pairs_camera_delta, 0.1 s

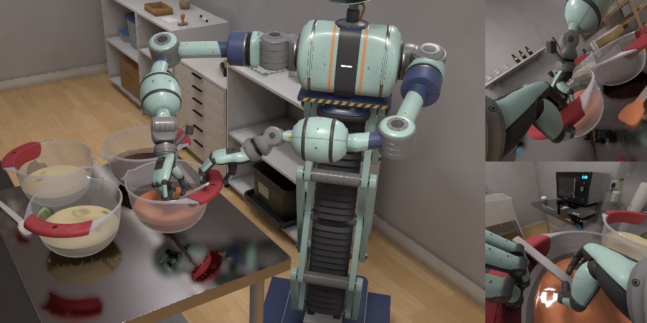R -171 110 1700, 46 84 28, -47 49 -73, 7, tips 17 31 106, 18 62 108, 6 45 63, -10 43 56. L -82 58 1706, -36 83 42, 93 29 23, 24, tips 16 -26 123, 21 -65 125, 4 -66 125, -12 -71 121. Camera 988, 1 -88 -47

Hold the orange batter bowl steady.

R: position x=-1 y=+0 z=+0 grip=-7 thumb thumb_x=-1 thumb_y=+2 thumb_z=-2 index index_x=+1 index_y=-5 index_z=-3 middle middle_x=+0 middle_y=-1 middle_z=-1 ring ring_x=+0 ring_y=+0 ring_z=-1 | L: position x=-1 y=+0 z=+0 rotation rx=+0.1 ry=+0.2 rz=-0.4 grip=-15 thumb thumb_x=+1 thumb_y=-14 thumb_z=-3 index index_x=+0 index_y=+8 index_z=-2 middle middle_x=+0 middle_y=+3 middle_z=-1 ring ring_x=+0 ring_y=+2 ring_z=+0
